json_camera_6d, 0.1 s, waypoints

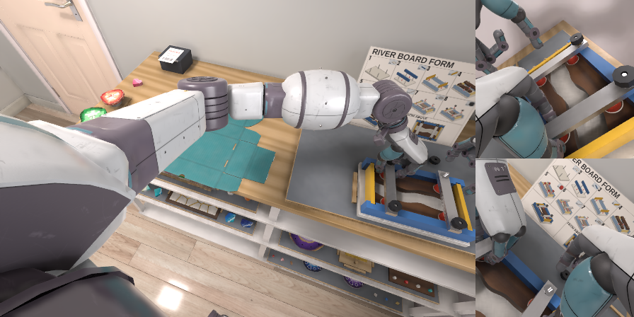R 604 37 628, 0 59 81, 5 -81 59, 55, tips 22 6 153, 21 109 155, 9 54 93. L 463 39 711, 0 59 81, -94 -28 20, 10, tips 19 -36 153, 24 -78 155, 9 -55 79. Base. Camera 676, 0 -59 -81
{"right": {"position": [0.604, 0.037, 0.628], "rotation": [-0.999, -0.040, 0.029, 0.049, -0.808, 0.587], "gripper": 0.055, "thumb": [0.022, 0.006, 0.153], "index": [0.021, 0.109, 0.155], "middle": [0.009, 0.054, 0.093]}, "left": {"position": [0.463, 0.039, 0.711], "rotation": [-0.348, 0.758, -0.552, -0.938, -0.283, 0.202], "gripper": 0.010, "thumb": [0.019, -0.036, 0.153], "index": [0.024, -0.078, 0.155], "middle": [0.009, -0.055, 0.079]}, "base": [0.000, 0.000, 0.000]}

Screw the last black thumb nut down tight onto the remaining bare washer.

{"right": {"position": [0.603, 0.036, 0.628], "rotation": [-0.999, -0.035, 0.035, 0.049, -0.811, 0.584], "gripper": 0.055, "thumb": [0.022, 0.006, 0.153], "index": [0.022, 0.109, 0.155], "middle": [0.009, 0.054, 0.093]}, "left": {"position": [0.462, 0.041, 0.712], "rotation": [-0.127, 0.801, -0.585, -0.992, -0.104, 0.073], "gripper": 0.000, "thumb": [0.026, -0.059, 0.146], "index": [0.027, -0.056, 0.147], "middle": [0.009, -0.056, 0.078]}, "base": [0.000, 0.000, 0.000]}
